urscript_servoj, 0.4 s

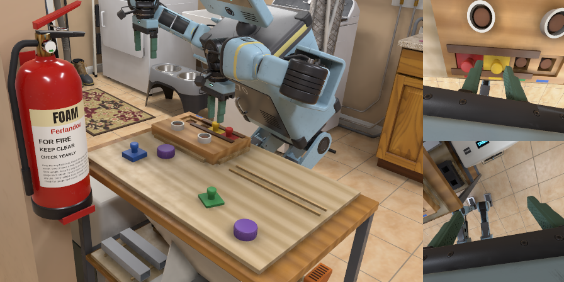R joints 155 59 -85 120 -61 108 -114, 394 -272 1016, 0 0 -100, 0 -100 0, 110. L joints 143 41 -90 132 108 -90 92, 368 141 904, 0 0 -100, 3 -100 0, 36. Torso joints 282. Base. Camera 1115 1125 1415, -54 -72 -44, -81 58 5
servoj([2.7009, 1.0367, -1.4909, 2.0921, -1.0569, 1.8803, -1.9934]) # right
rq_move(0) # right
servoj([2.5006, 0.7214, -1.5703, 2.2972, 1.8906, -1.5704, 1.6050]) # left
rq_move(171) # left
set_torso([0.282])
set_base([0.000, 0.000, 0.0000])

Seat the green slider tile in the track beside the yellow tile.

servoj([2.7007, 1.0379, -1.4908, 2.0916, -1.0571, 1.8807, -1.9948]) # right
servoj([2.4624, 0.9925, -1.6353, 2.0231, 1.7840, -1.6601, 1.0648]) # left
rq_move(164) # left
set_base([0.000, 0.000, 0.0001])
